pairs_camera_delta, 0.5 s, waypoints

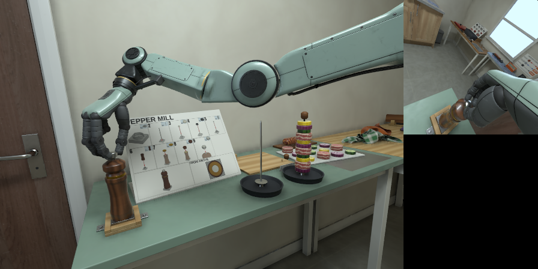R -229 41 503, 5 98 18, -60 18 -78, 14, tips 19 40 148, 31 75 149, 7 72 149, -13 52 68. Base. Camera 325, -6 -98 -19

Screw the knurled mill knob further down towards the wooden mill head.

position x=+1 y=+14 z=+2 rotation rx=+0.0 ry=+0.0 rz=-0.2 grip=-14 thumb thumb_x=+3 thumb_y=+32 thumb_z=-13 index index_x=-3 index_y=-15 index_z=-5 middle middle_x=+0 middle_y=-15 middle_z=-7 ring ring_x=+0 ring_y=+0 ring_z=+0
